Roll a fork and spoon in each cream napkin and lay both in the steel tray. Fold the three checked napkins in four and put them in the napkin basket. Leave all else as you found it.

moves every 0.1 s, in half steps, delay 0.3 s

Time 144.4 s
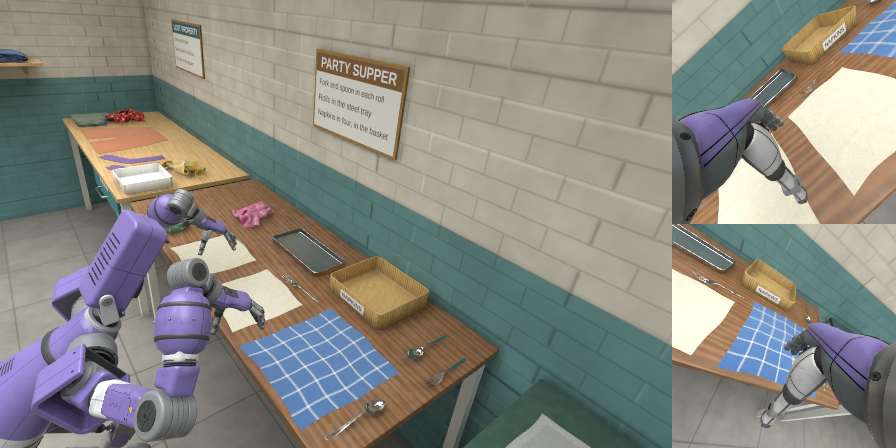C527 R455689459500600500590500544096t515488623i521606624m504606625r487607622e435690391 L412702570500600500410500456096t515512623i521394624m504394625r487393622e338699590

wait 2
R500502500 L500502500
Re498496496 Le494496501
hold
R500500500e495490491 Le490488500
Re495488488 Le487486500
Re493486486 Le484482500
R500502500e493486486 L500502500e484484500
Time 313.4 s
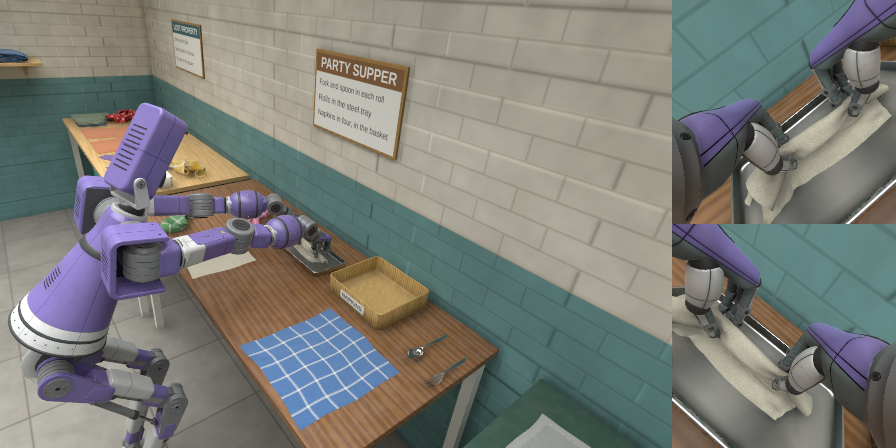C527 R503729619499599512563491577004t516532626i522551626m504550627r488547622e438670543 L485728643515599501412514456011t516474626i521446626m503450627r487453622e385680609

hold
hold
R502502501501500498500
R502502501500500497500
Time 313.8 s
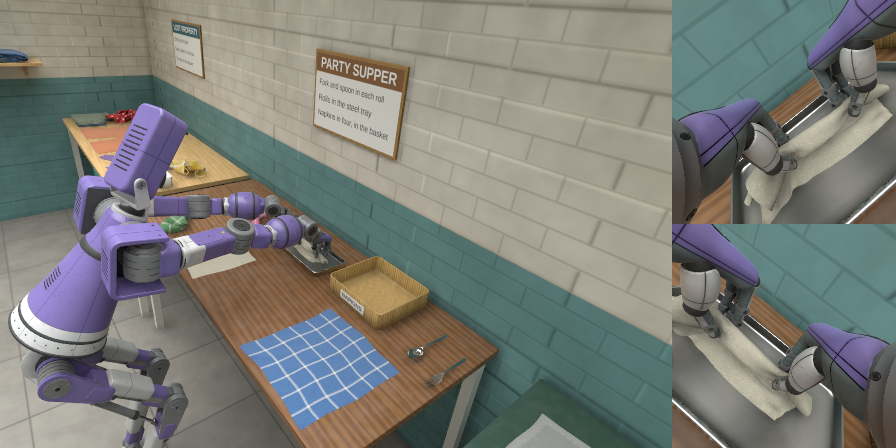C527 R504729619499599512563491577004t516532626i522551626m504550627r488547622e438670542 L485728642517598502412516456011t516474626i522446627m503450627r487453622e384680609

R503504503500500497500e522510479
R505506504500500497500e536516462
R506504502502500494500e541520456
R503502503504500493500e537522455
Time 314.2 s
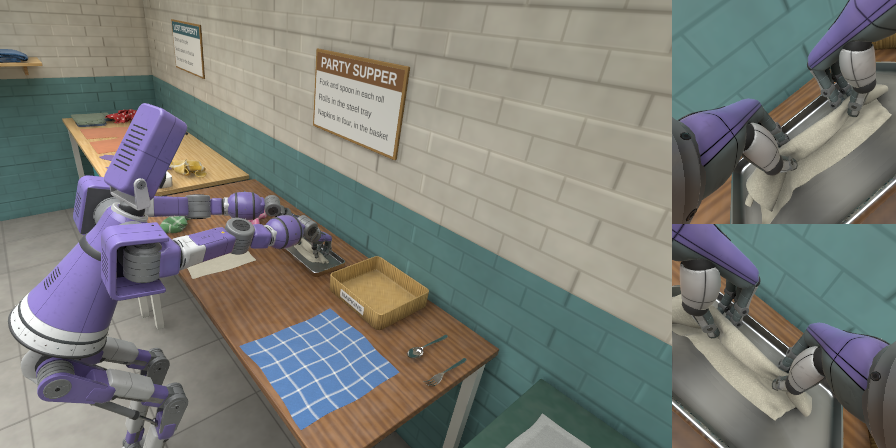C527 R504729620501599512563490577004t516532626i522551626m504550627r488547622e440671541 L485728643517598502412517456011t516474626i522446627m504450627r487453622e384680609

R502496501508500491500e539524452
R500490500508500491500
R500484497510500490500
R497484497509500492500e523516462
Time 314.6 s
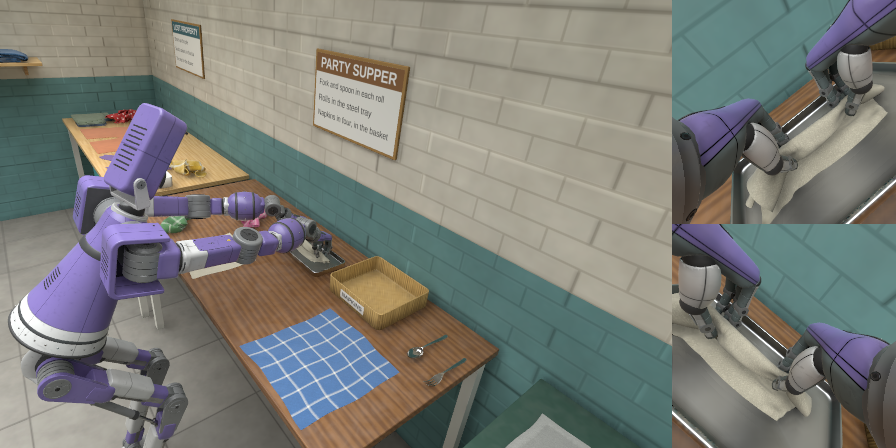C527 R505729620506599514562485577004t516532626i522551626m504551627r488547622e448675532 L486728643517598502412517456011t516474626i522446627m504450627r487453622e384680609

R497486497508500494500
hold
hold
Lt499484496i499509497
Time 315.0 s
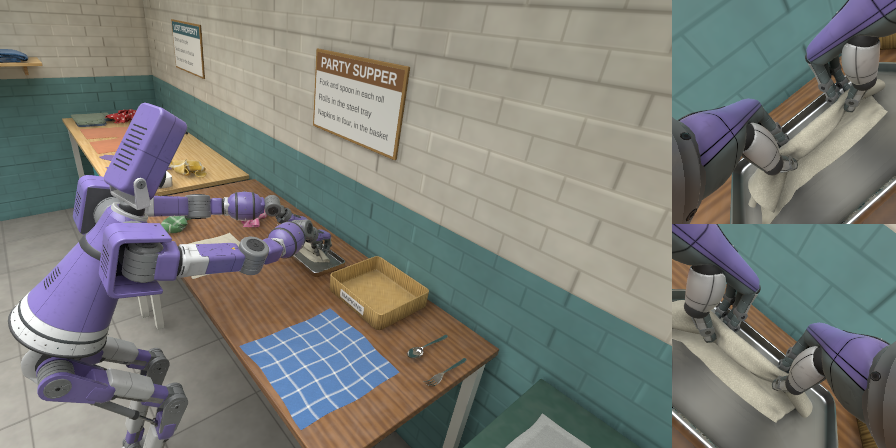C527 R504726620512597520561477576004t516531626i522551626m504551627r488547622e453678524 L486728642517598502412517456011t516474626i522447627m504450627r487453622e384680609

Lt500483496i499510497m501506497
Lt500481495i499511496m501507496
L500502500501500498500t500480495i499512496
R502498501503500497500 L500502500504500495500t500478494i498512495m501507496
R502498501505500494500 L500500500509500492500i498512495m501507496
R503502500506500492500 L502498501512500489500
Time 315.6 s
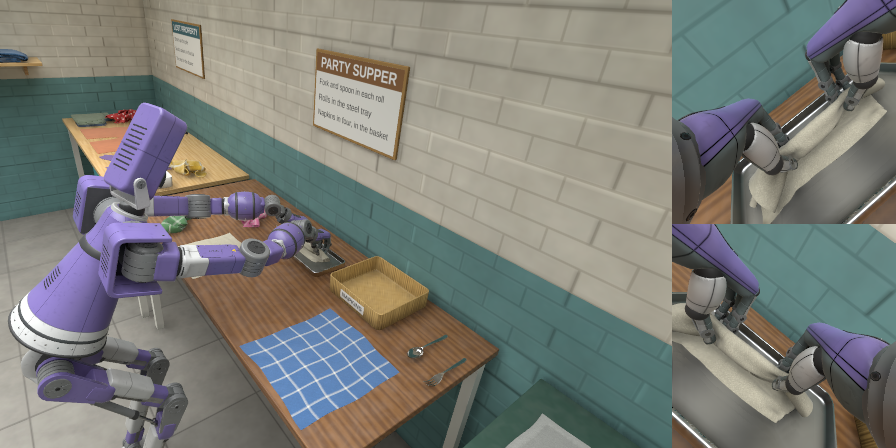C527 R504726620512597520561476576004t516531626i522551626m504551627r488547622e453678524 L486728642517598502412517456011t517474626i522447626m504450627r487453622e384680609

R504502501508500491500 L505498504513500485500t500478494
R506502502510500488500 L506498505514502483500t499482496i499510497m500507497
R507504504513500487500 L508498506514502483500t499484496i499509497m500506497
R507506504514500486500 L509500505515500481500t499485496
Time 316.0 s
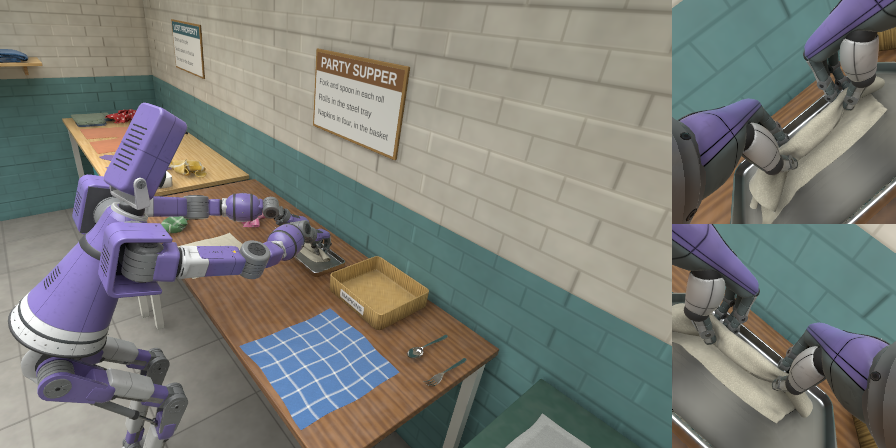C527 R505726620516596524560471575004t516531626i522551626m504551627r488547622e454680522 L486728643524597509413525457010t517473626i522447626m505450627r487453622e380683612

R508504506513500485500 L511498506515500481500t499484496
R509506508511500486500 L512500507513500485500t499482496i498510497m500507497
R509504508510500488500 L511500509509500486500t499483496
R506506505508500491500 L509502505506500489500t499486497i499508497m500506497
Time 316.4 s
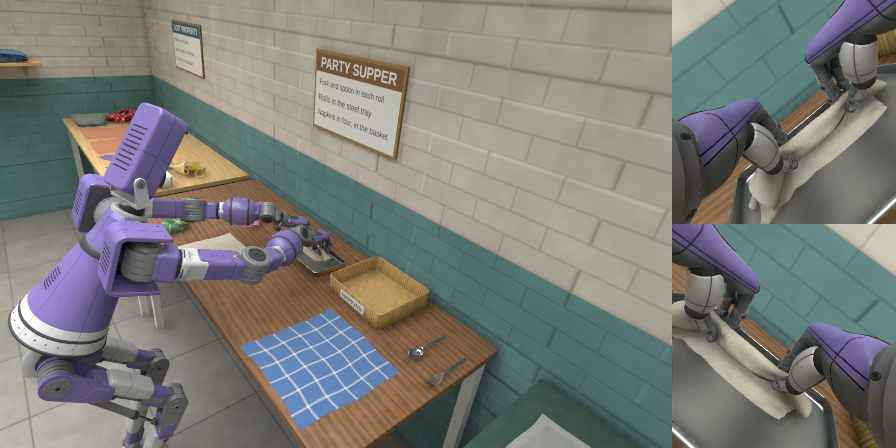C527 R507726621526591532556459572004t516531626i522551626m504550627r488547622e454684519 L488727644536592518417540461010t517474626i522447627m504450627r487453622e377688612

R505502504505500494500 L505502504505500494500t500484496i500508497
Lt500482496i500509497
L499504502501500498500t500480495i499509497m501506497
Lt500479494i499510496
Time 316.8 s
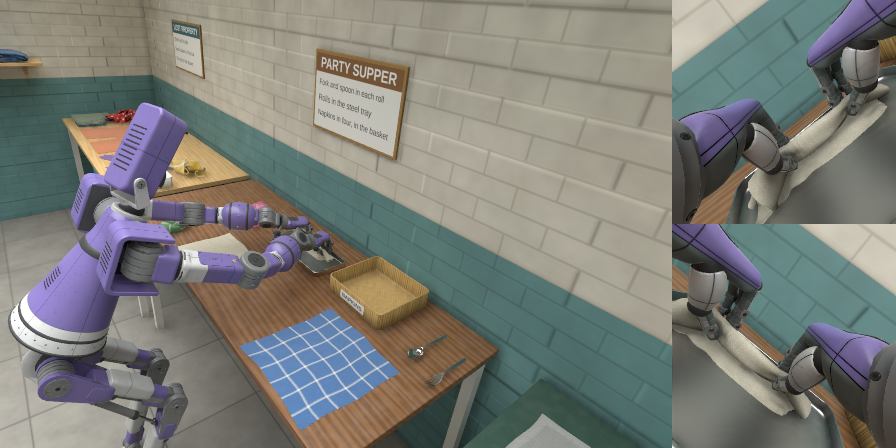C527 R509727623533587538553450569004t516531626i522551626m504550627r488547622e452687519 L491727646544587524421550464011t516475626i521448626m504451627r487453622e377690611

Lt500478494i498511496m501507497
Lt500480495i498511496m500507497
L502500501t500483496i499510497m500507497
Lt500484496i500509497m500506497
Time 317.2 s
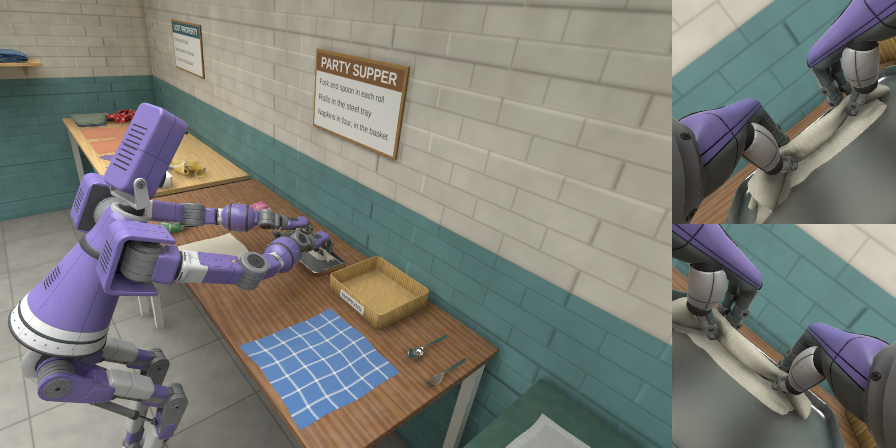C527 R509727623533586538553450568004t516531626i522551626m504550627r488547622e452688519 L491727646544586525422551464010t516474626i522447626m504450627r487453622e377691611

Lt500482496i499510497m501506497
L500502500t500483496i499508497
Li499509497
Lt500485497i499508498
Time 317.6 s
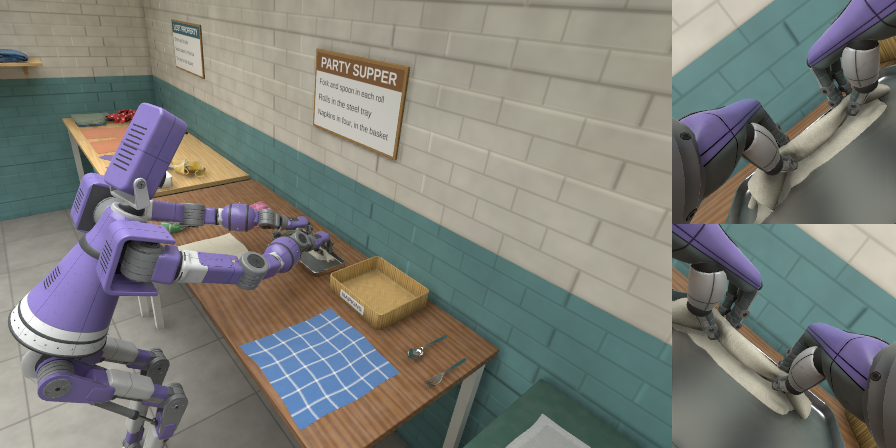C527 R509727623533586538553450569004t516531626i522551626m504550627r488547622e452687519 L491727646544586525422551464010t516474626i522448626m503451627r487453622e377690611

Lm501505497
hold
Lt500483496i499509497m500506497
Lt500481495i499510496
Lt500480495i499511496m501507497
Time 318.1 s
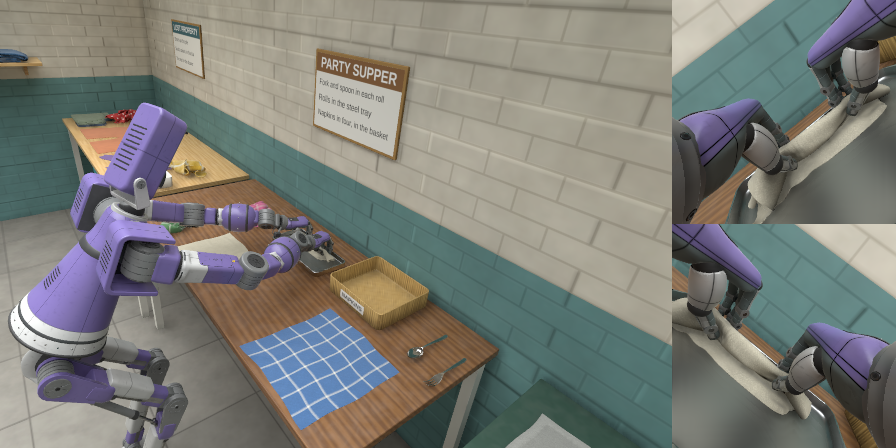C527 R509727623533586538553450569004t516531626i522551626m504550627r488547622e452687519 L491727646544586525422551464011t516475626i521448626m504450627r487453622e377690611

Lt500481495i499510496
Lt500486497i499508498m501505498
Lm500506497
hold
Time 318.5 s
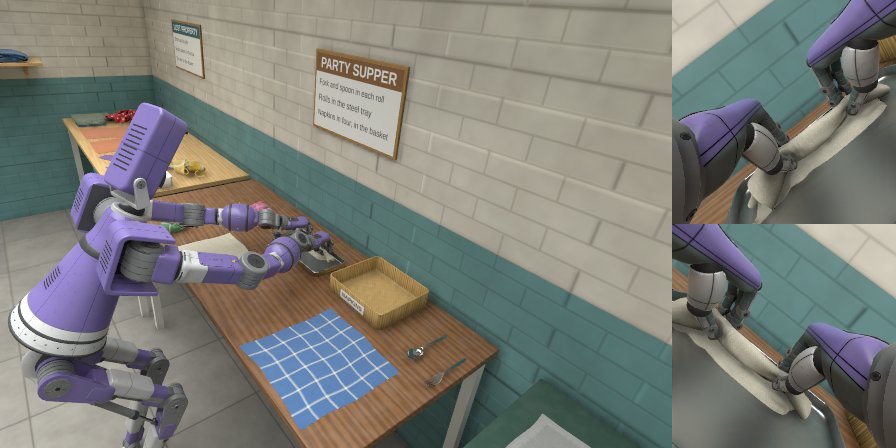C527 R509727623533586538553450569004t516531626i522551626m504550627r488547622e452687519 L491727646544586525422551464010t516474626i522447626m504450627r487453622e377690611

Lt500484496i499509497
Lt500482496i499510497
Lt500480495m501507497
Lt500482496m501506497
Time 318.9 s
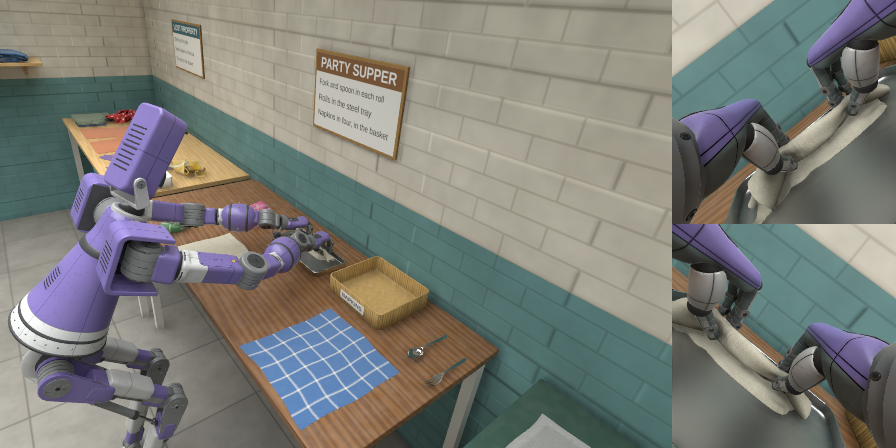C527 R509727623533586538553450569004t516531626i522551626m504550627r488547622e452687519 L491727646544586525422551464010t516474626i522448626m504450627r487453622e377690611

Lt500485496i498508497
Lt500486497m500506497
hold
hold
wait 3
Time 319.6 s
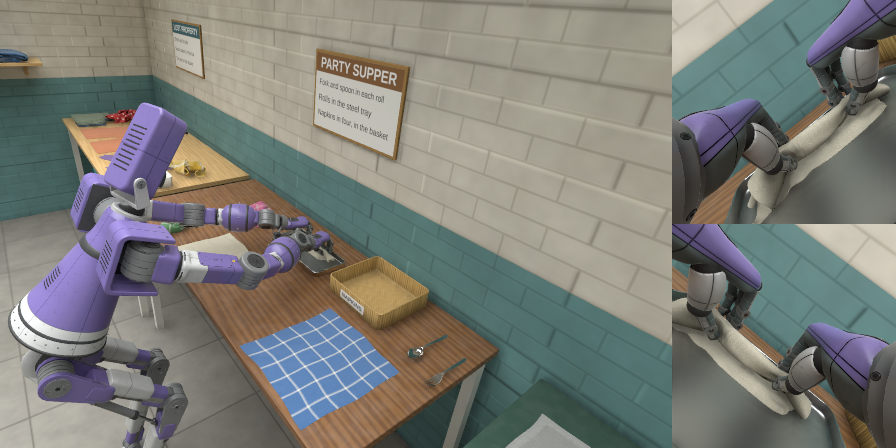C527 R509727623533586538553450569004t516531626i522551626m504550627r488547622e452687519 L491727646544586525422551464010t516474626i521447626m503450627r487453622e377690611

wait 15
R498500499497500503500t501522493m500493496 L498500499497500503500m501505498
R494498498495500503500t500514496i499500500m499500498r499507501 L494498498495500506500t500491498i500500499m501497499r499492501
R493496496493500505500t499498498i500513501m500510498r499517501 L493498496495500506500t499502499i500487501m500486500r498479502
R492498494495500506500t499488499i500521500m500521500r500528502 L492498494495500506500t499510499i500478500m500476499r500474500
R492498494495500506500t499483499i500520499m501523499r500519500 L494496492494500508500t499512499i500481499m500482499r501483499
R492500494494500508500t500488500i500514499m500514500r501508498 L492498494494500508500i500487498m501487498r502491498
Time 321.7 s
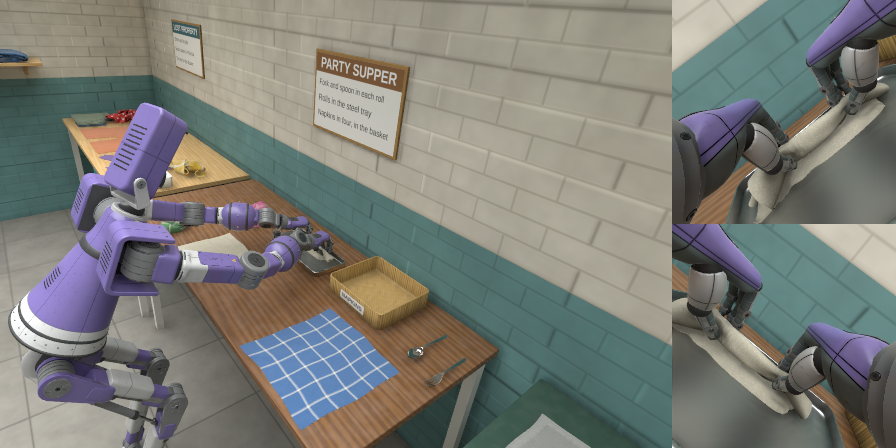C527 R508727623531588535554453570006t516534625i521555627m504554626r487555622e453686519 L490727646541588523420547463013t516472625i521443626m504445627r486444623e377689612

R492500494494500508500i500506499m500506499r501504498 L492498494494500508500i500495499m500494499r501494499
R494500492494500508500t500499500m500501500 L489502494494500508500m500496500
R494500492494500508500 L491500492495500506500
R492500494494500508500 L489500494495500506500
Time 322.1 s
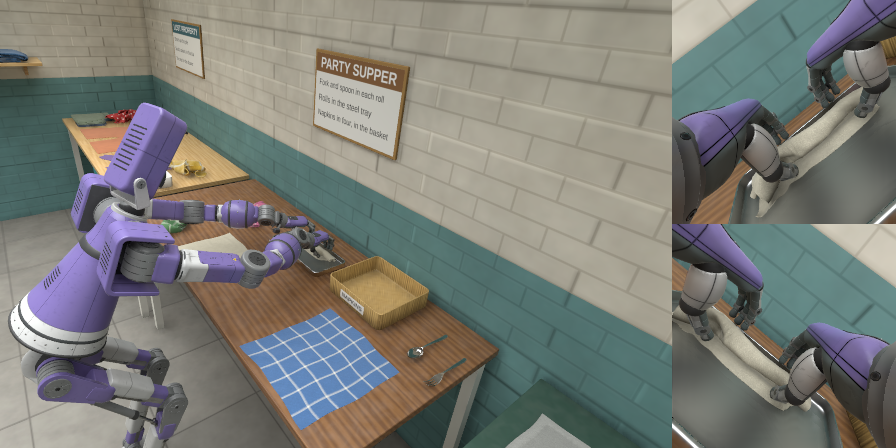C527 R506727621527591532556458572042t515518624i521575626m504575625r488573621e454685518 L488727644537591519418541461045t515484624i521423625m504424625r488425621e376688613

R491500492495500506500 L491500492494500508500e497488510
R489500491495500506500e509490495 L489500494494500508500
R490500490494500508500 L489498491494500508500
R490498490494500508500 L486500491495500506500
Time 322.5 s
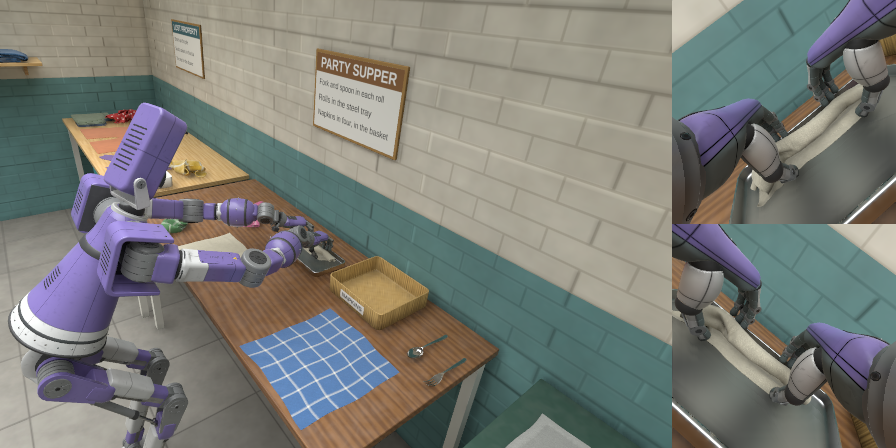C527 R504727620522593528558464573043t515518624i521576625m504575625r488576621e455684517 L486727642532594515416535459046t515484624i521423625m504422625r488422621e375686615

R489502488494500508500 L485502490494500508500
R489500491495500506500 L486502491494500508500
R494500495 L492500494m500501500
R497500497499500502500
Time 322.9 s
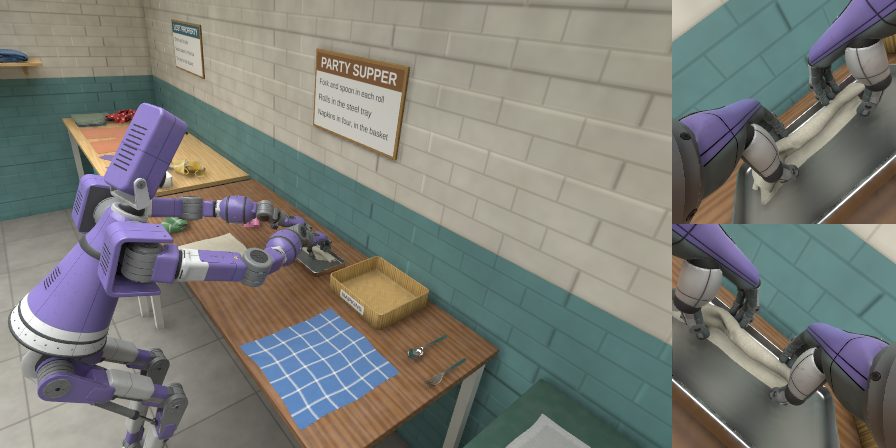C527 R502727617517596524560471575043t515518624i521576625m504575625r488576621e456682516 L483727640527596511414529458047t515484624i521423625m504422625r488422621e374685616

hold
hold
R495494496 L494494495
R491488492 L488488490
R487478487 L482478488
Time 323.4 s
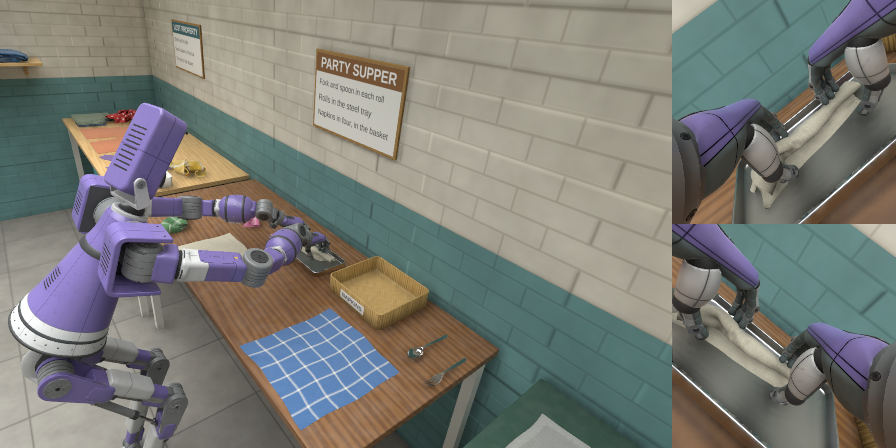C527 R501727616515596523560473575043t515518624i521576625m504575625r488576621e457682515 L482727640525596510414527457046t515484624i521423625m504423625r488422621e374685617

R483468486 L481468485
R484460485 L480460486
R484458485 L480458489
R490460481496502502500 L479460494499504504500
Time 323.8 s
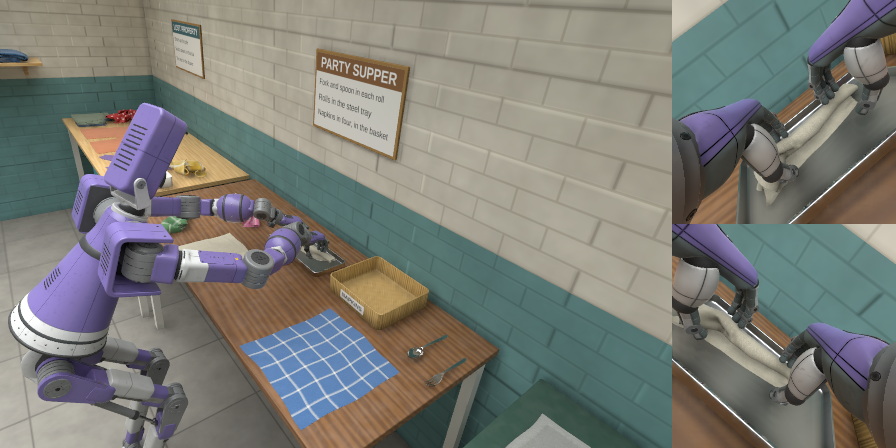C527 R499724614515596523560473575043t515518624i521576625m504575625r488576621e459681511 L479724638525596510414527457046t515484624i521423625m504423625r488422621e370685619

R491464480493502505500 L478464495498506506500
R493466477493502505500 L474468500496506507500
R497466472493502505500 L471470504498506509500
R504468467493502505500 L467472512498506509500
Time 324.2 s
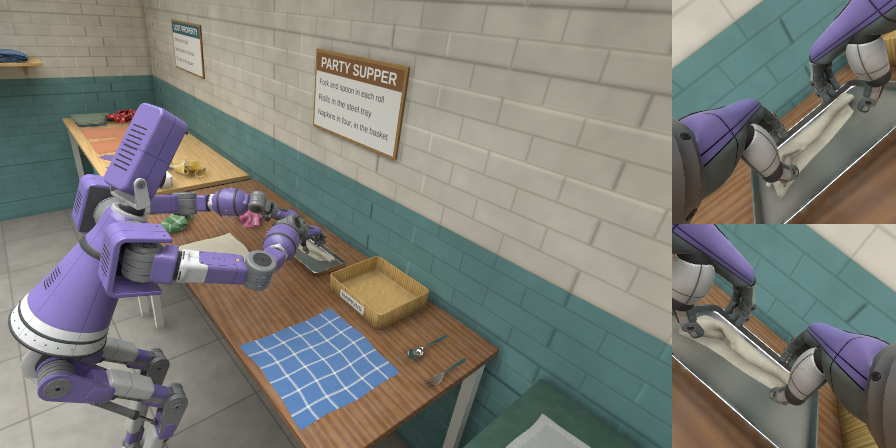C527 R496715611515597521561474575043t515518624i521576625m504575625r488576621e461678507 L475715636524597509413526459046t515484624i521423625m504423625r488422621e366682623

R509470464492502506500e512474479 L465474515498506509500
R513472459491502505500e512474473 L459476521498506509500
R515474456492502504500e511478470 L456476526498506509500
R518478453493502505500 L453480529496506507500
